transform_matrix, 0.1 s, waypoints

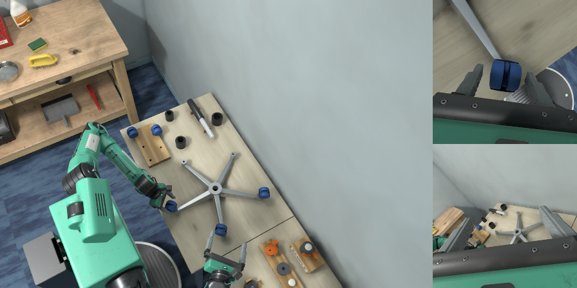R 429 -246 530, 66 71 -22, 64 -70 -32, 110. L 366 139 71, 36 -36 -86, -71 -71 -1, 70. Base. Camera 182 -493 1781, 28 41 -87, 86 -51 4
right matrix: 0.383 0.643 0.663 0.429 -0.067 -0.697 0.714 -0.246 0.921 -0.318 -0.224 0.530; gripper: 0.110
left matrix: 0.604 -0.709 0.365 0.366 -0.611 -0.706 -0.359 0.139 0.512 -0.006 -0.859 0.071; gripper: 0.070
base: 0.000 0.000 0.000

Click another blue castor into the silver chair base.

right matrix: 0.382 0.643 0.663 0.429 -0.066 -0.697 0.714 -0.245 0.922 -0.317 -0.224 0.530
left matrix: 0.604 -0.709 0.363 0.365 -0.615 -0.705 -0.354 0.147 0.507 -0.009 -0.862 0.093; gripper: 0.075
